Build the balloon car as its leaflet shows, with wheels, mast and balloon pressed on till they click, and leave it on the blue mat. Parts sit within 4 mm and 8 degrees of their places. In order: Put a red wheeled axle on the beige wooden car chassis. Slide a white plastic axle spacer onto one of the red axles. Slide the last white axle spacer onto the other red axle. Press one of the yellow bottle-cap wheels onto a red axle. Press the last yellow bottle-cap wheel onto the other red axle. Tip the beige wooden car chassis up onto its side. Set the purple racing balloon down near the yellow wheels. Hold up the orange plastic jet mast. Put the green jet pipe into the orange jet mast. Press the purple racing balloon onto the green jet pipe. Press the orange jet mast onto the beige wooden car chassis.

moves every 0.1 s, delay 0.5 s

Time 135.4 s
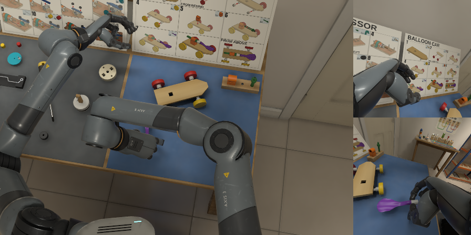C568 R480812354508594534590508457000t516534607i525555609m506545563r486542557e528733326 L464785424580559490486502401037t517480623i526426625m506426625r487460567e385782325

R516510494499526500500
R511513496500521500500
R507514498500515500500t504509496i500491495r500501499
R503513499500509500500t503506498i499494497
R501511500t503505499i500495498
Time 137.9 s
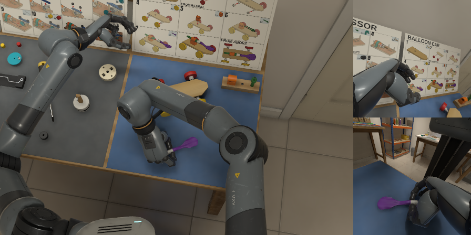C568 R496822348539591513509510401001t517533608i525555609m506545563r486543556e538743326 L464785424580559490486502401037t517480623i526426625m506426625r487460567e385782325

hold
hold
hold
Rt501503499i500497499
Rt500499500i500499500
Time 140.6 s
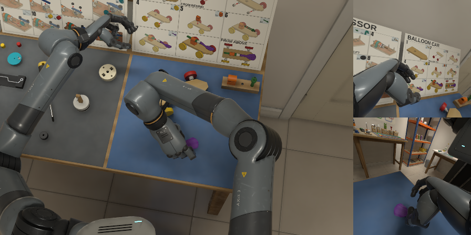C568 R508809351533593514542499409014t517525608i526567609m506544575r487540567e543727325 L464785424580559490486502401037t517480623i526426625m506426625r487460567e385782325

R521490506486472495500 L503500499
R521491506486473495500 L507501498
R520491506485473494500 L515502496
R520491505485473493500 L524503494
R520491505485474493500 L533505491
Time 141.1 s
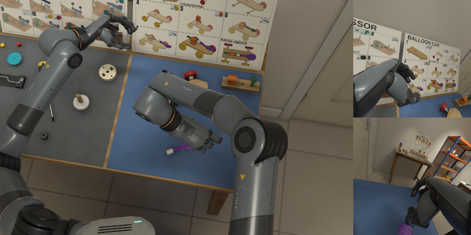C568 R521803354530595508581479446014t517525608i526567609m506544575r487540567e542714322 L464786424580559490486501401037t517480623i526426625m506426625r487460567e385782325

R520491506485474492500 L542507489
R521492505485474491500 L547508487
R521492505484475491500 L550508487
R521491505484475491500 L551508487
R522490506485475490500 L551509486
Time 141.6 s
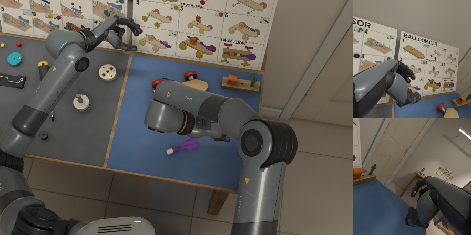C568 R533798357538593499593462501014t517525608i526567609m506544575r487540567e545706318 L470787422580560490486501401037t517480623i526426625m506426625r487460567e387783325

R523490505485476489500 L550509486
R524490505485478489500 L550508486
R525490505486479489500e514487484 L550509486
R524491505487481490500e522493484 L551510487
R522492505490485491500e528498485 L548511488
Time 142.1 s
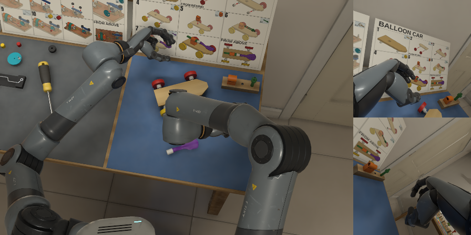C568 R544794360552585495575457550014t517525608i526567609m506544575r487540567e548697312 L493790416580560490486502401037t517480623i526426625m506426625r487460567e399789328

R520492505492488493500e527501486 L544510488
R516494504495492495500e522502488 L536511490
R510496502497495497500e516503491 L527512492
R505497501498497498500e510502495 L516512495
L507511498
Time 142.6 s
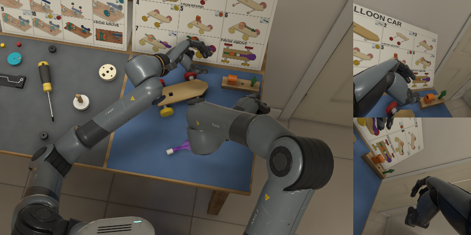C568 R557788363570572499537465586014t517525608i526567609m506544575r487540567e556690304 L520795409580560490486502401037t517480623i526426625m506426625r487460567e418794330

L501509500
R500500500
hold
hold
hold
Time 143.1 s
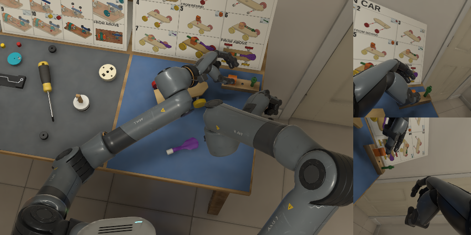C568 R567784365576564504518474595014t517525608i526567609m506544575r487540567e567691298 L541802404580560490486502401037t517480623i526426625m506426625r487460567e431796329

L499502500
L499505501500500499500
L500506501
L500506500500501500500
L500507500
L500509500
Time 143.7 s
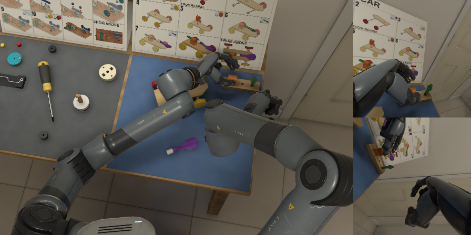C568 R567784366577564504517473595014t517525608i526567609m506544575r487540567e567691298 L542804404580560490486502401037t517480623i526426625m506426625r487460567e431797328

L500510499
L500510500
L500507500
L500504500
L500502500
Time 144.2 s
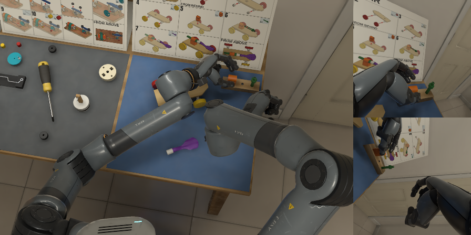C568 R567784366577564504517473595014t517525608i526567609m506544575r487540567e567691298 L541807404580559489485502401037t517480623i526426625m506426625r487460567e431797328

L500502500
hold
hold
hold
Lt500495500i499505500m500505500
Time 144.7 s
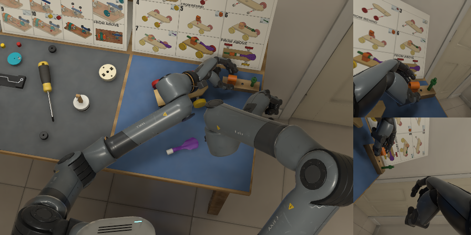C568 R567784366577564504517473595014t517525608i526567609m506544575r487540567e567691298 L541811404580559489485502401037t517480623i526426625m506426625r487460567e431798327

hold
Li499505500m500505500
Lt500496500i499506500m500505500
Li499506500m500505500
Lt500497500i499506500m500505500
Lt500497500i499506500m500505500
